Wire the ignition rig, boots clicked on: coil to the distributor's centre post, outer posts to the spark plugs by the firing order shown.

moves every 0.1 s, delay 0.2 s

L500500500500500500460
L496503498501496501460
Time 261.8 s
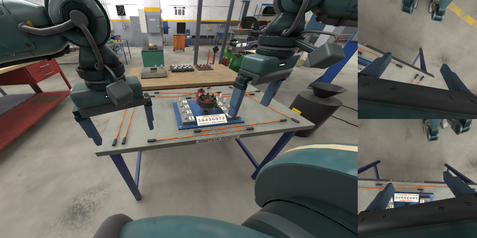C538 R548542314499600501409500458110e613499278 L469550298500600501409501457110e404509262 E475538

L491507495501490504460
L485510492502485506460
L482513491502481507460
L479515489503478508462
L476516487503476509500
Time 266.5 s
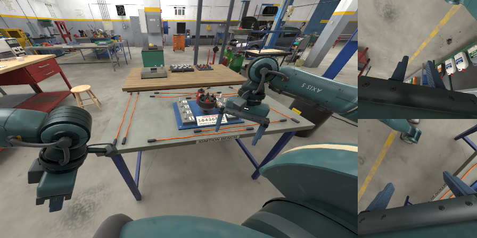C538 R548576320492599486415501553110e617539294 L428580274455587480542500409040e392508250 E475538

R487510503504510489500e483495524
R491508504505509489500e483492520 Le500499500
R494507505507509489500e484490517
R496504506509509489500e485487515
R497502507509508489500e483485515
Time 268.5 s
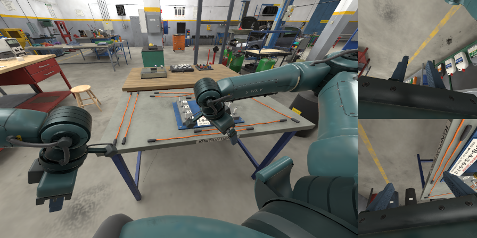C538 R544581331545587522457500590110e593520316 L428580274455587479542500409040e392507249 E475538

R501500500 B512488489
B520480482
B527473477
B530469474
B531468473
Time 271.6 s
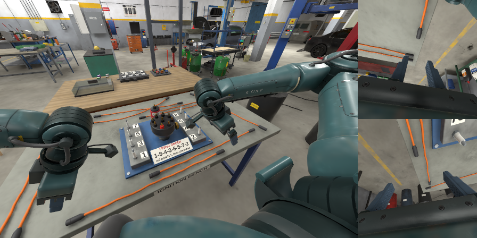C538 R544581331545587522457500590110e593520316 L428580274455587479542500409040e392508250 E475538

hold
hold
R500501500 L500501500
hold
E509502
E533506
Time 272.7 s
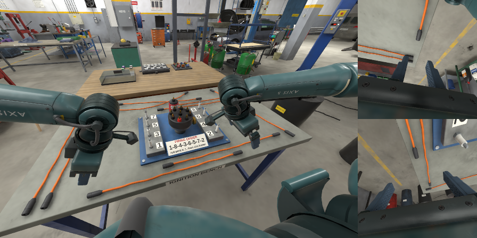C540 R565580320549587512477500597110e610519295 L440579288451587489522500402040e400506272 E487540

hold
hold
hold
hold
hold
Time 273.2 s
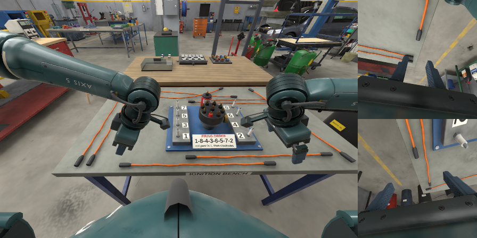C543 R585578303550587500499500600110e623518269 L456578301450587500499500400040e413505295 E500543

R500501500500500500460 L500501500
R500508500500500500460 L500508500
R500516501500500500460 L500516501
R500522502500500500460 L500522501
R500525501500500500460 L500525501500499500500
R500527501500500500460 L500527500
R500527501500499500467 L500526500
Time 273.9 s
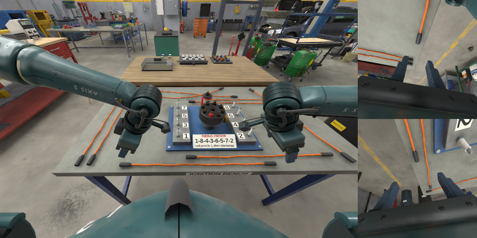C543 R585584304550587500500500600082e623520270 L456584302450587500499500400040e414509297 E500543

R500524501 L500523501
R499518501 L500518501501499499500
R500510501 L500511501
R500503500 L500503500500500500500
hold
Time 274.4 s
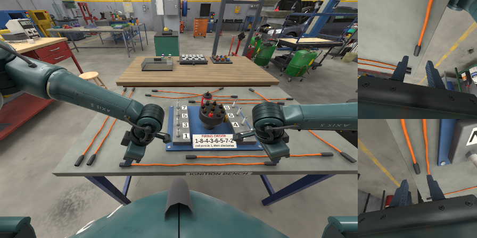C543 R585598304550586501499500600040e622525274 L456597302450587500501500400040e416516300 E500543

L500500500
R500501500500500500492 L499501500500500500492
R503506500e501499499 L497506500
R506513500 L494512500e497502500
R508518501 L490517500
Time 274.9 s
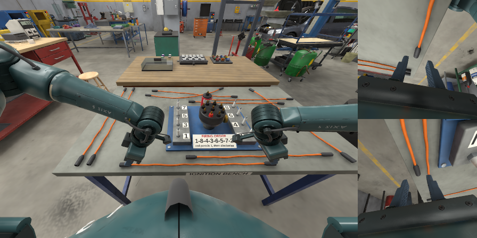C543 R585599304550586501498500600040e622525274 L456598302450587500501500400037e416517301 E500543

R510521500 L489519500500501500500
R511521500 L489519500
R510519500 L489518500
R509515500e504512495 L491516500
R507511500e505512494 L493512500
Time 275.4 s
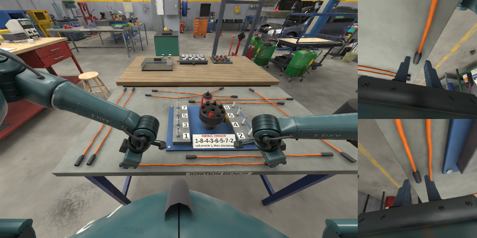C543 R590608304550586501499500600032e623529273 L451607302450587500500500400032e414521301 E500543

R504507500 L496506500
hold
R501502500500500500468 L499502500500500500468
hold
hold
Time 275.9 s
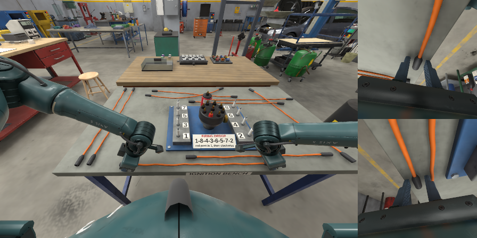C543 R593613304550586501498500600032e625533272 L448611302451587500500500400032e413524301 E500543

L499502501
hold
hold
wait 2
R499492500 L499492501
R498481500500500501500 L500481500500500499500
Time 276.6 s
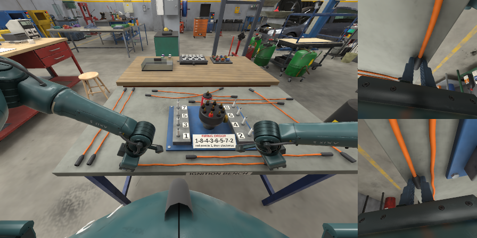C543 R593613304550586501498500600015e625533271 L448611302451587500500500400015e412523301 E500543

R494472499501501504500 L502472499500499496500
R490469498501501507500 L503469498501499493500
R486468497501501512500 L505468498501499488500
R482468497501502517500 L507469497501498483500
R477469497502502522500 L509469498502497478500
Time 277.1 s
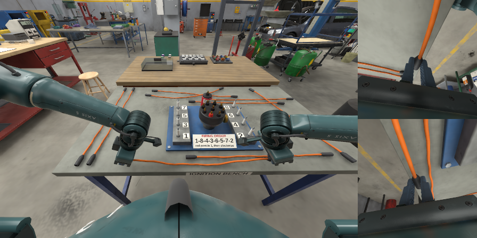C543 R591604304546589502499499600015e627530267 L448602302454589500501501400015e407517296 E500543

R474471496502502526500 L511471499503497475500
R472471495502503527500 L512471501503497473500e460505459
R470471496503504528500 L513470502503497471500e463509457
R467470496503503529500 L512468502503497471500
R465469495502503528500 L511467501502497472500
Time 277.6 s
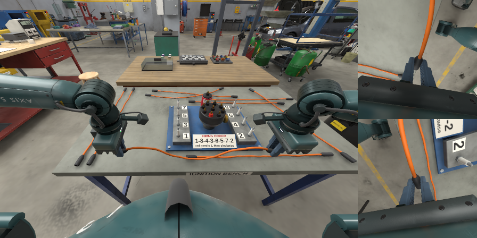C543 R578585302505600504505496600015e633530252 L453584301496600504507504400015e386515277 E500543

R463468495502503528500 L511466500502497472500
R461466496503503529500 L511465499503496471500
R462465497503503529500 L510464498503497472500
R463463498502503529500 L509463498503497472500
R466465500502503526500 L507466499503497474500
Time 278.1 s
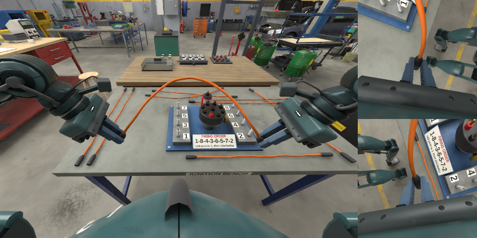C543 R558568300454588511514495599015e635533241 L459566301547588511515504401015e371525255 E500543

R470468501502502524500 L506469499503497476500
R475472503502502521500 L505473499502498479500
R481477503502502517500 L504478500501498483500
R490487502501501509500 L502488500501499491500
hold
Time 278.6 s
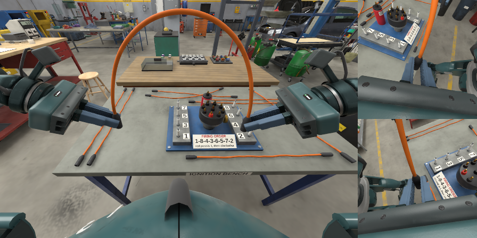C543 R541549300420557517520499598015e636535237 L463548300581556518521501402015e367534239 E500543

hold
R500500500
hold
L500500500
R499501499
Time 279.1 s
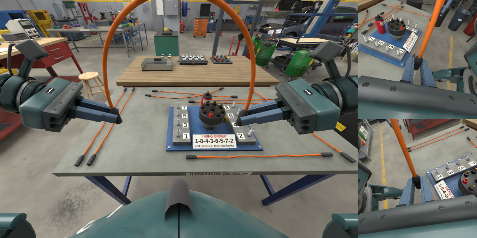C543 R538546301415550519521500598015e636535237 L464544300585549519522501402015e367535237 E500543

hold
hold
hold
R513503504 L510500512500496500500
R526507509 L522499525500491500500
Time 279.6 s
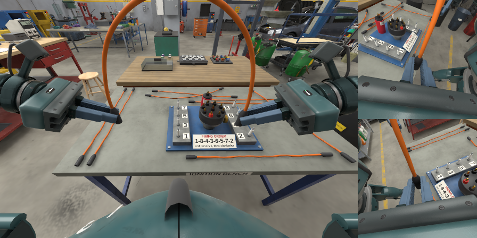C543 R538546300416550519521500598015e636535237 L464545300585550519522501402015e367535237 E500543

R536510513500500501500 L534501531500488500500e509479540
R541512514 L541503530500486500500e515469545
R539511513500501500500 L542504525500487500500e521464545
R537510513e500507492 L542505521500488500500e526463544
R535510512 L541507517500489501500e530471544
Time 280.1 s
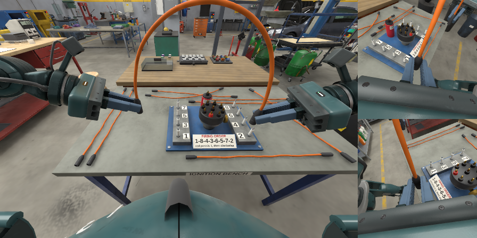C543 R550549304415550519522500598015e636538231 L475545310581550530535500406015e370525253 E500543

R536510513 L541509513500489501500e533486547
R537511513 L541509510501489500500e536498548
R539511515500501500500 L541510510501488499500e542502548
R542512518 L541511511501487499500e547504546
R542512522500501500500 L539510516501487499500e550504540
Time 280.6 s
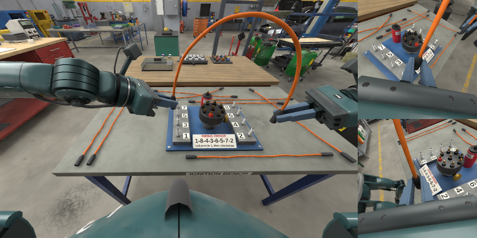C543 R573556312416550519522500597015e636540229 L499549321572551548555500417015e387514279 E500543

R536510528500502500500 L538509524500488499500
R529507536501504500500 L535508530500490500500
R522505543500505500500 L531507533500492500500
R516503551500507500500 L526506534501493500500e536504514
R510501557500508500500 L522506534501494500500e532503510
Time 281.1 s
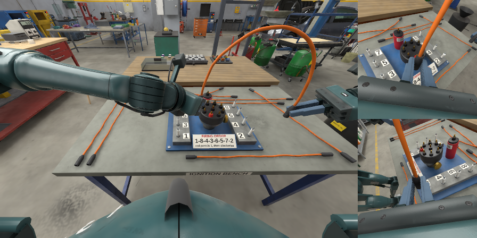C543 R594562326416550523526500597015e636536238 L521554332560550563573500431015e414516299 E500543

R505501557500507500500 L520506533500494500500e528504508
R500503555500506500500 L520507532500495500500e528506507
R493507548 L518507531500496500500e526507506
R485511539 L516507529500497500500e524509505
R478515528501498500500 L514507525501498500500e519507503
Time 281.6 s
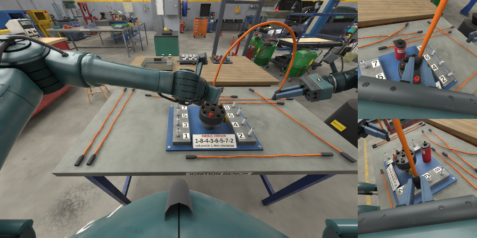C543 R599563354419550531536500593015e629530264 L534557350552550570580500440015e432519305 E500543

R473519518501495500500 L512508520
R471519512500494500500 L510507517
R472517509500494500500 L508506514
R477514506500494500500 L506505511
R482511505500495500500 L505504509
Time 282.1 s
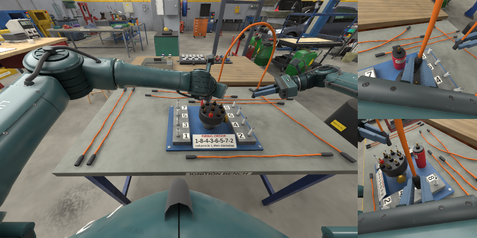C543 R588572368418550527531500595015e618534280 L542561363549549571582500443015e443523307 E500543

R488507503500497500500 L503502506
R494502502
R499500500
hold
L500500500500499500500
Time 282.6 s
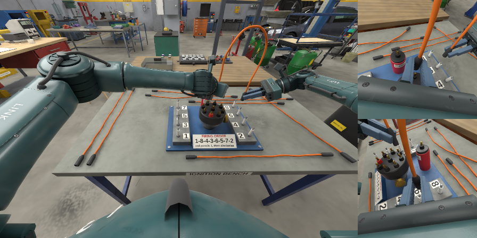C543 R579577371416550521524500597015e613536286 L544563367550549571582500443015e446525308 E500543

hold
hold
R500501500 L500501500
R501504498 L501503499
R502508496 L502506497
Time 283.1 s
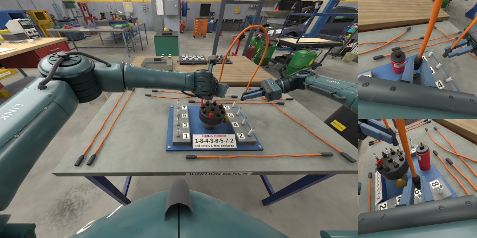C543 R579577371416550521524500597015e613536286 L544563367549549572583500444015e446525308 E500543

R503511495499500500500e503501498 L502510497
R503512495e502500499 L501511498
R502512497 L500511499
R501512499 L500509499
R500508500 L500506499
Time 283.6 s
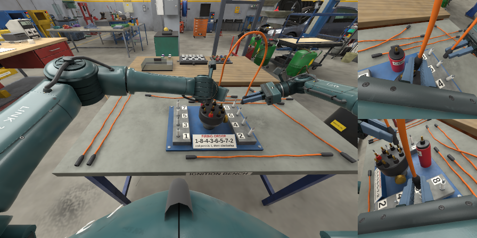C543 R580582369416550521524500597015e614537285 L545567366549549572583500444015e447527308 E500543

R500502500 L500502500
hold
hold
R500502500 L501501500
R500504500 L501503500
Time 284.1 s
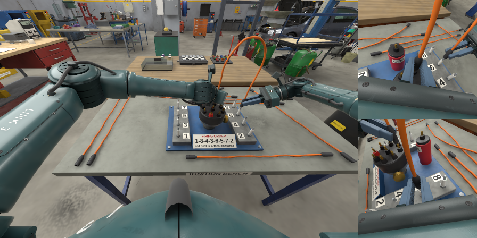C543 R581585368416550521524500597015e614539285 L545570366549549572583500444015e447529308 E500543

R500506500 L500506500
R500507500 L500507500
R500511500 L500512500499500500500
R500517500499500498500 L501517500498501501500e502505500
R500521500 L501522500497501502500e504504500
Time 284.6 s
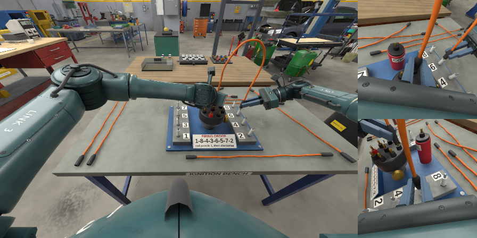C543 R581587368416550521524500597015e614540285 L545572366549549572583500444015e447531308 E500543

R500523501498500496500 L501524500496500502500
R500525501 L501526500495500503500
R500526501 L502527501
L502527501493500503500
R500525501496499495500
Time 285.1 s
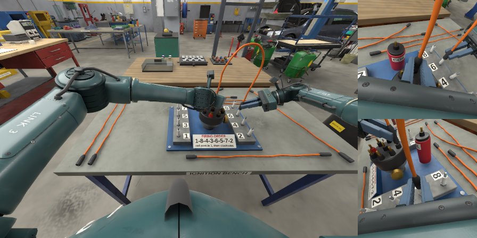C542 R581589370416549522525499597015e613542288 L545574368549547573583501444015e448532310 E500543

hold
hold
R500524501
hold
hold
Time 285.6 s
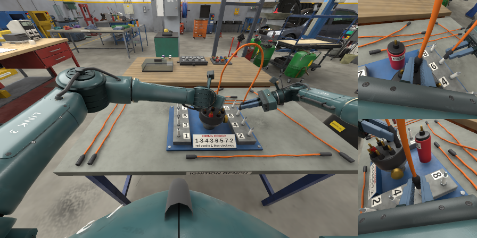C542 R581589370416550521524499597015e613542288 L545574368549548572583500444015e448533310 E500543

R500523501497500496500
hold
R500524501 L501524501
R500526501497500495500 L502526501
R500527501 L501521501
L501514500496501502500
L501506500498501502500
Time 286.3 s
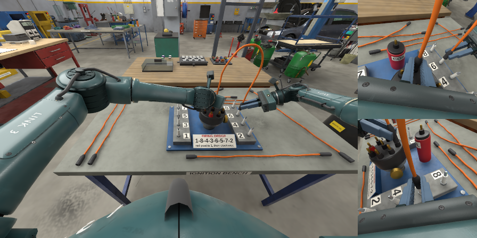C542 R581590370416550522525499597015e613542288 L545575368549548572583500444015e448533310 E500543

R500528501 L501499500499500501500
L501496500
hold
hold
hold
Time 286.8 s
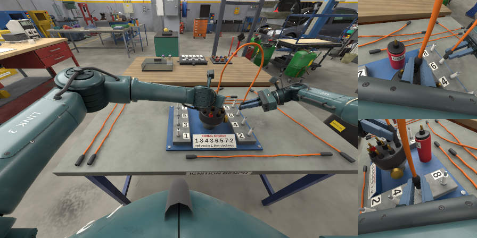C542 R581589369416550521524499597015e613542287 L545574367549549572583500444015e448532309 E500543

R500530501
hold
R500523501
R500513501498501497500
R500505500499500499500
R500498500499500500500
R500496500
hold
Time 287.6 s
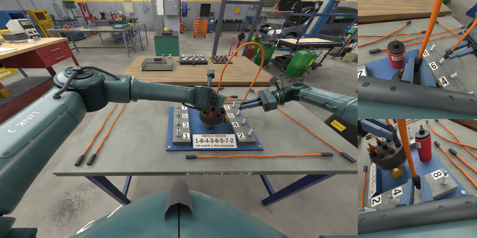C543 R581589368416550521524500597015e614541286 L545574366549550572583500444015e447532308 E500543

hold
R500496500501501501510 L500496500501500499510
R500496500501501501509 L500496500501500499509
hold
hold
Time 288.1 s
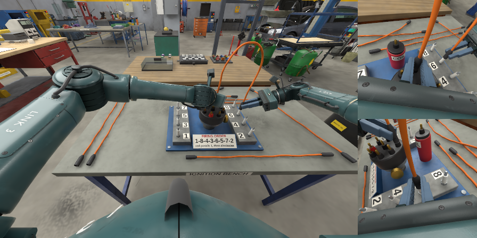C543 R580589368416550521524501597017e614541285 L545573366549549572583499444020e447531308 E500543

L500503500
R505498498 L497499495
R513494497500500500516 L493494489500500500516
R522488496 L487490481e484489499
R528484494 L482490474e478487498
